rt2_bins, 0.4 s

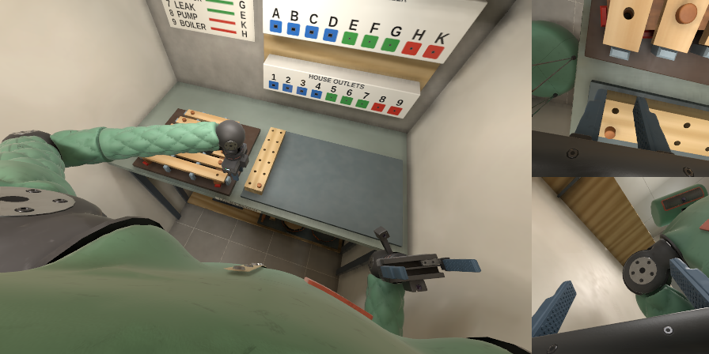R 270 -245 1220, -19 5 98, -39 91 -12, 110. L 499 260 951, 0 0 -100, 100 -1 0, 32. Base. Camera 121 26 1630, 50 16 -85, 31 -95 0

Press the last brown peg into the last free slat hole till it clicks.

0 128 127 128 128 128 128 0 129 72 111 128 127 127 180 128 128 128
